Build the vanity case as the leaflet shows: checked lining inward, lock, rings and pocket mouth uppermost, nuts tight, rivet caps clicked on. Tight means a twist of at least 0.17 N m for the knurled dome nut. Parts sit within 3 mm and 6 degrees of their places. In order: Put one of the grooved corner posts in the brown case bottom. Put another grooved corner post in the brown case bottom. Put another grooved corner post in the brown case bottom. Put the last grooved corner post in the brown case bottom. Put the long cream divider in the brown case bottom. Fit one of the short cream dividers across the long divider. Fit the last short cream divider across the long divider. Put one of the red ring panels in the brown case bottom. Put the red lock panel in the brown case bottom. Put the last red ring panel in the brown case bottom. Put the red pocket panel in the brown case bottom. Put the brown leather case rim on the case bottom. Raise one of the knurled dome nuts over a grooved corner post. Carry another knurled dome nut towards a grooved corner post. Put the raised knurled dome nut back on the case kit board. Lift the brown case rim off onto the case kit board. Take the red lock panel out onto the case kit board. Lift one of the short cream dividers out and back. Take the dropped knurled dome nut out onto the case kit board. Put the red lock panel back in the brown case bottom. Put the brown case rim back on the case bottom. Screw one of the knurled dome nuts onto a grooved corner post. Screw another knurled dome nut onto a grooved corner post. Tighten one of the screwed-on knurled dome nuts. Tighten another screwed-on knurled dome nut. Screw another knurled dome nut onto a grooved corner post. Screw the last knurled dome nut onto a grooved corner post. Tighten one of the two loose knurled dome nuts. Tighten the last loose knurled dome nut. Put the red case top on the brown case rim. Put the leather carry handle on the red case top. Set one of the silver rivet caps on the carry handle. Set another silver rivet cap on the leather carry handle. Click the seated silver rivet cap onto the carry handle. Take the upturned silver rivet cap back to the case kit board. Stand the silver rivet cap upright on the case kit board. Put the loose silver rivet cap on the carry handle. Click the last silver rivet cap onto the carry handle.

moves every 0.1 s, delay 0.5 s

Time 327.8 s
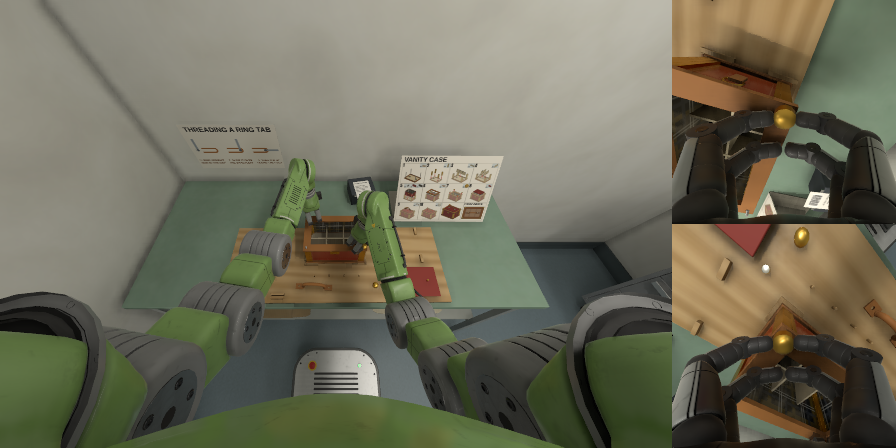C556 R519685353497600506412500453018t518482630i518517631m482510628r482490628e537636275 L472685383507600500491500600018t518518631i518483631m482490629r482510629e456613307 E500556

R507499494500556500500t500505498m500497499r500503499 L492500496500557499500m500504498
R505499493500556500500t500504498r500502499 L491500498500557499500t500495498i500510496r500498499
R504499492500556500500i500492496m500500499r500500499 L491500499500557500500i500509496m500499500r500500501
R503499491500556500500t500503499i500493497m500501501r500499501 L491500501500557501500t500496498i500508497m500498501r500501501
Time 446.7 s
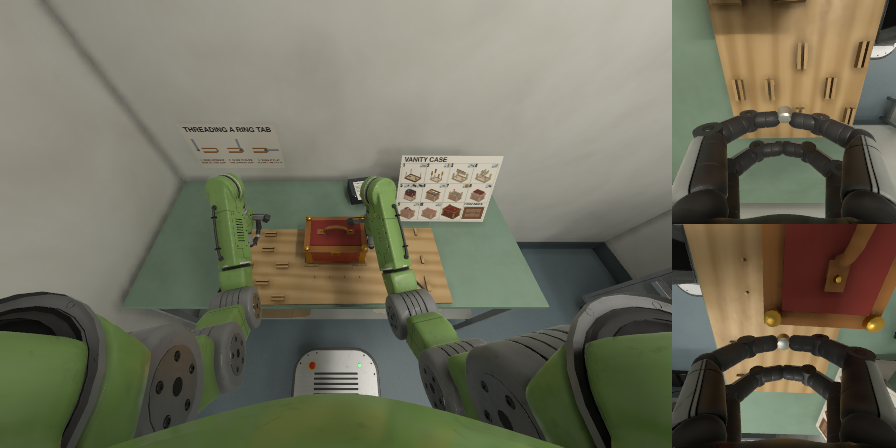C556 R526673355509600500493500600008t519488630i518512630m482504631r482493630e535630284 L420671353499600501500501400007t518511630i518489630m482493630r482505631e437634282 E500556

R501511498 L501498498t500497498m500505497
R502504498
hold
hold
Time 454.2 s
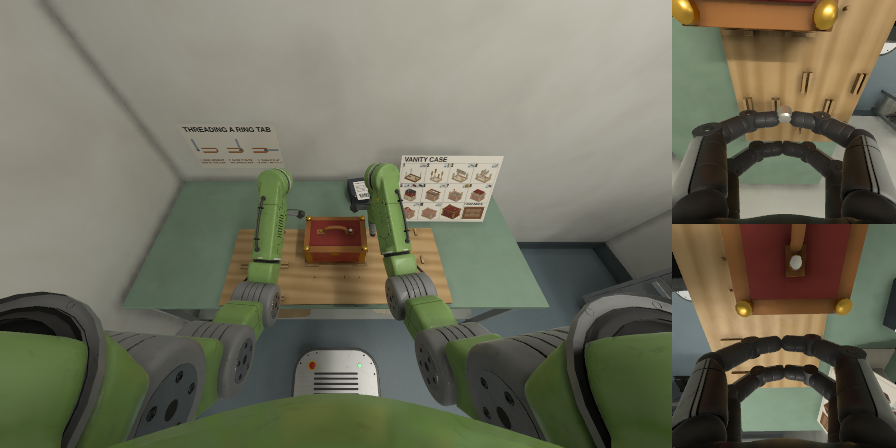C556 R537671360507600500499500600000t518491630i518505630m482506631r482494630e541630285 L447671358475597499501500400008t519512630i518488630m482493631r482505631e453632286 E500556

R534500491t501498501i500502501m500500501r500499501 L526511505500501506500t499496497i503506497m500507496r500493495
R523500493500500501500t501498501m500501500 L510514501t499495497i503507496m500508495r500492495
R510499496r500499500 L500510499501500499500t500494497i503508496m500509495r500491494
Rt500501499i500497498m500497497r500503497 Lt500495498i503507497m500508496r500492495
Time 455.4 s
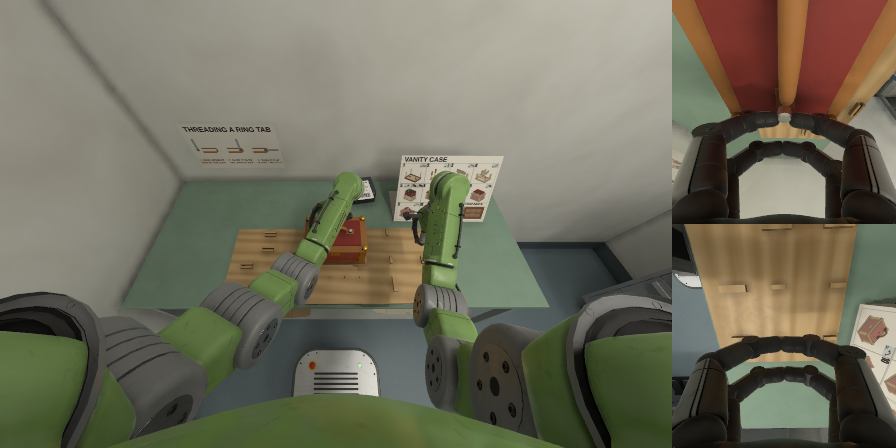C556 R570671353500600500500500600000t519493627i518504627m482505627r482494627e553631280 L475676365452588500501500400008t518512630i518488630m482493630r482505631e471623296 E500556

Rt500511491i500483486m500483487r500517487 Li503505498
Ri500485489m500486490r500515490 Li503505498
Rt499505497i500492495m500492495r500509495 L499500498i503505498
Rt499500500i500498499m500497499r500503499 L498503498500500501500i503505498
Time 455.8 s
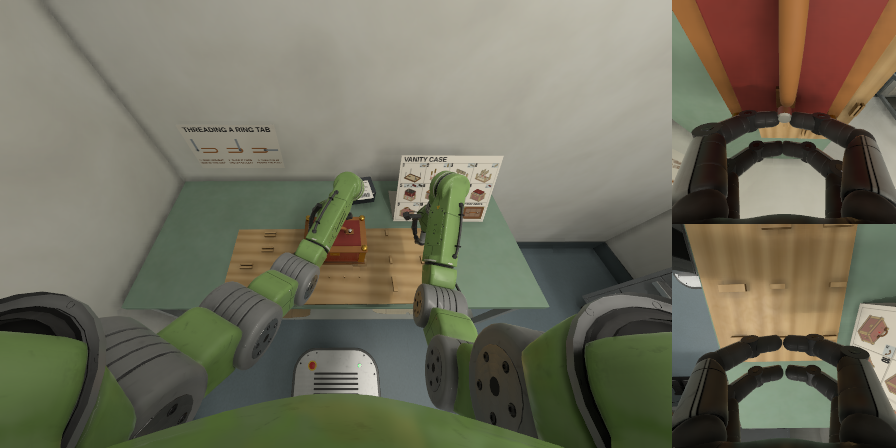C556 R570671353500600500500500600001t519491630i518508631m482509630r482491630e552631280 L475676365452588500501500400008t518512630i518488630m482493630r482505631e470623296 E500556

Rt500496502i500503502m500502502r500498502 L498504498i503505498
Ri500504502 L499502498i503505498
Ri500503501r500498501 L499500499i503505498
Rt500504497i500494496m500494496r500506496 L499502499i503505498
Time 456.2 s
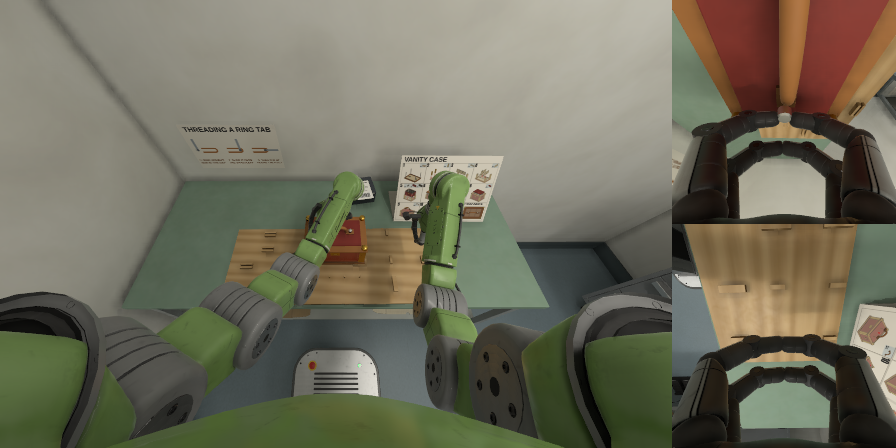C556 R570671353500600500500500600000t519493628i518504627m482506627r482494627e553631280 L474676365452588500501500400008t518512630i518488630m482493630r482505631e470623296 E500556

Rt500510494i500486491m500486491r500514491 L499503498i503505498
Rt500512493i500483489m500484489r500516489 L499504498i503505498
Rt500508496i500489493m500487492r500513492 L499504498i503505498
Rt500503499i500494497m500493497r500507497 Li503505498
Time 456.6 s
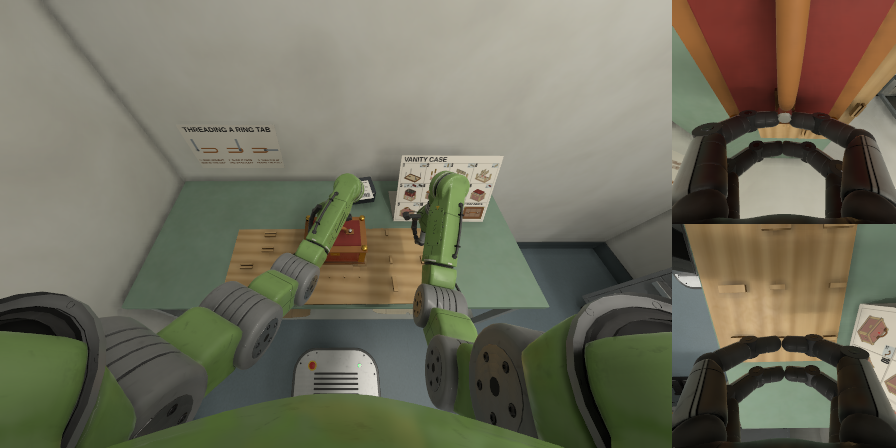C556 R570671353500600500500500600002t519490629i518507629m482508629r482492629e553631280 L474677365451587499501500400008t518512630i518488630m482493630r482505631e471623295 E500556

Rt500498501i500501500m500499500r500501500 L498502498t500497499i503506498m500507497r500494497
Rt500496502i500503502m500502501r500498501 Lt500496498i503507497m500508496r500493496
Ri500504501 Lt500495498i503508496r500492495
Ri500502501 L499499499500500500500i503508496m500509495r500490494
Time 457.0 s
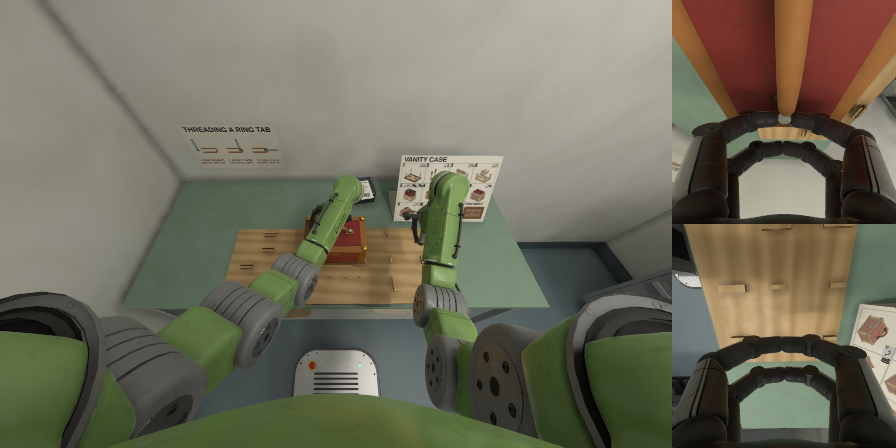C556 R570671353500600500500500600000t519493628i518504627m482506628r482494627e553631281 L474679365451587500501500400007t518512630i518488630m482493630r482505631e471624296 E500556

Rt500501500 Li503508496
Ri500499500m500499500r500501500 Lt500495498i503508496m500510495
Lt500495498i503507497
Rt500501500i500498500 Li503507497
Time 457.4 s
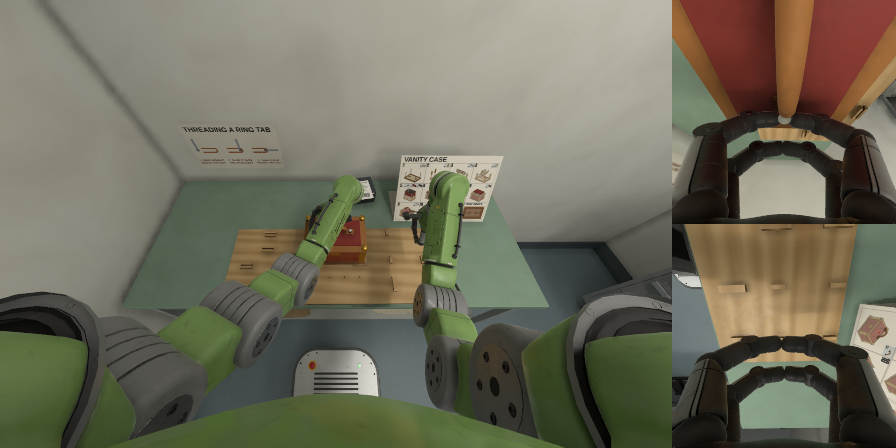C556 R570671353500600500500500600001t519490629i518506629m482507629r482492629e553631281 L474679365451587500501500400007t518511629i518489630m482493631r482505631e470624296 E500556

Rm500499500r500501500 Li503507497
Rt500501500 Li503507497
Ri500499500m500498500r500502500
Rt500501500
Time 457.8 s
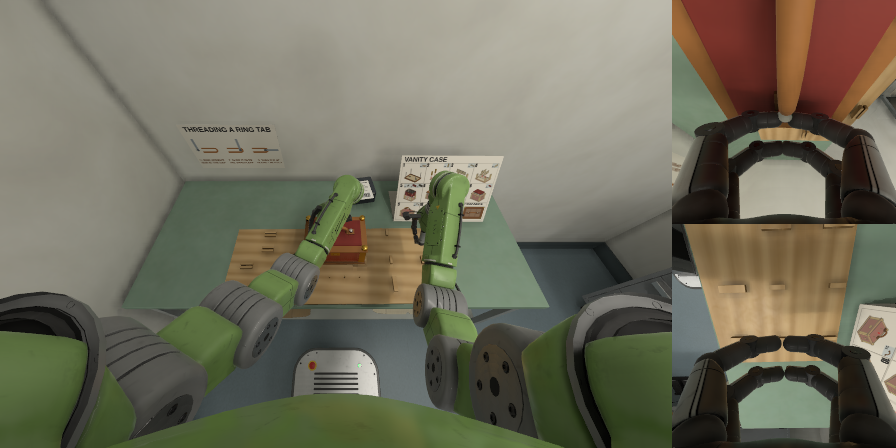C556 R570671353500600500500500600000t519491629i518507629m482507629r482492629e553631280 L474679365451587500501500400004t518510629i518491629m482493631r482505631e471624296 E500556

Rt500504499i500495498m500495498r500505498 Lt500497499i500506498m500506496r500493496
Rt500508495i500488493m500488493r500512493 Lt500499500i500502500m500501499r500499499
Rt500512492i500482488m500482488r500518488 L499501498t500501500i500499500m500498500r500502500
Rt500509495i500488492m500487492r500513492 L499502498m500497500r500504500
Rt499504498i500494497m500493496r500507496 Lt500502499i500498499m500496500r500504500
Rt499499501i500500501m500499500r500501500 Lt500502500i500498500
Ri500501500 Lt500506500i500494500m500493500r500507500
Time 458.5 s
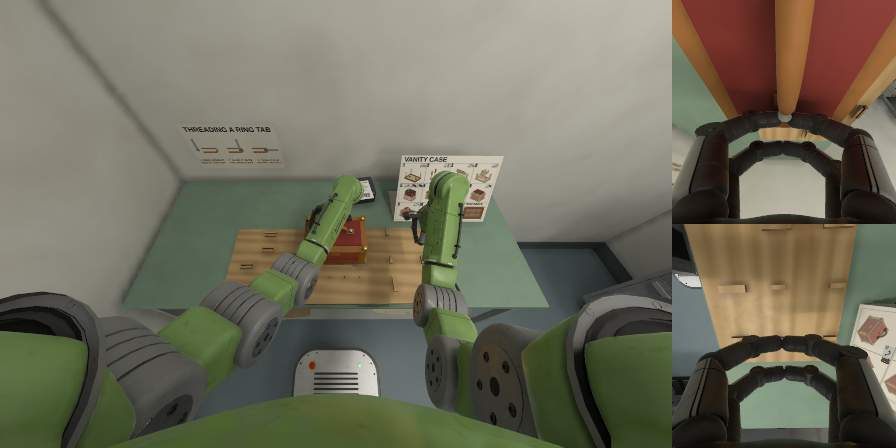C556 R570671353500600500500500600000t519493629i518505629m482506629r482494629e553631281 L474679365451587500501500400004t518510630i518490630m482493631r482505631e471624296 E500556

Lt500509501i500491501m500491500r500511500
Rm500499499r500501499 Lt500506501i500493501m500493500r500509500
Lt500501501i500498501
Rt500505496i500492495m500492494r500508494 Li500501500
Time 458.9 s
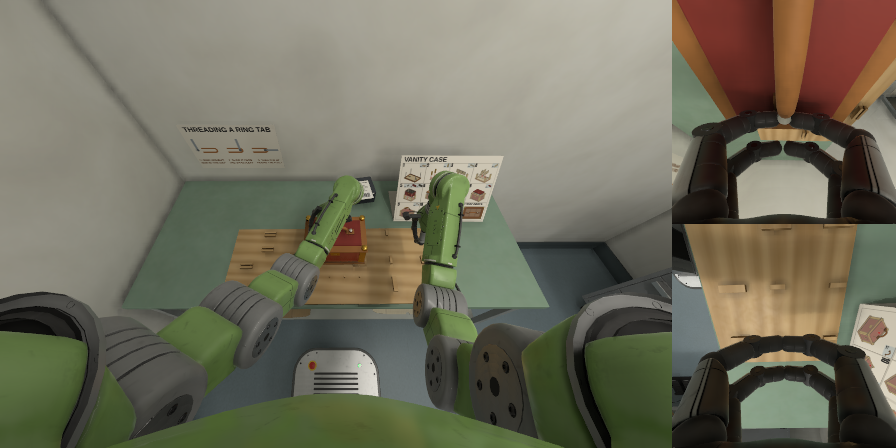C556 R570671353500600500500500600000t518493630i518504629m482506629r482494629e553631280 L474680365451587500501500400009t518513630i518488630m482489631r482509631e470624295 E500556

Rt500510493i500485490m500485490r500515490 Lm500501500r500500499
Rt500510493i500485490m500485490r500515490 L499498499m500501500
Rt500505497i500492495m500491495r500509495 L499495499
Rt500500499i500498499m500497498r500503498 L499492499500500499500t500497500i500503500m500503500r500497500
